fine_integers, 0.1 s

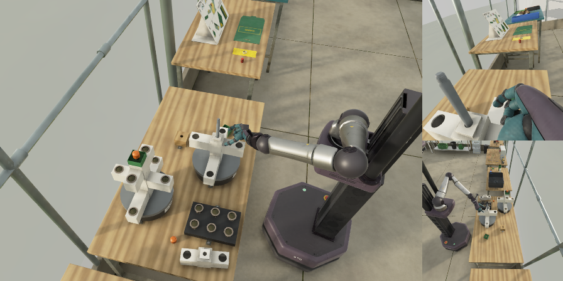R 543 148 287, 73 17 -66, 22 -98 0, 52, tips 15 1 125, 15 93 126, 6 44 74, -10 40 65, -21 39 59. Base. Camera 270 1004 1359, 24 -58 -78, -91 -41 2
54335,14832,28683,-27655,-3081,-12406,5206,1495,119,12464,1490,9277,12560,638,4374,7403,-985,4036,6517,-2098,3872,5891,0,0,0

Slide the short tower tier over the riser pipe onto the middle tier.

52514,15639,29654,-26670,-5594,-11922,5227,1504,77,12460,1497,9265,12549,640,4366,7371,-987,4036,6583,-2056,3882,5913,27,-20,0
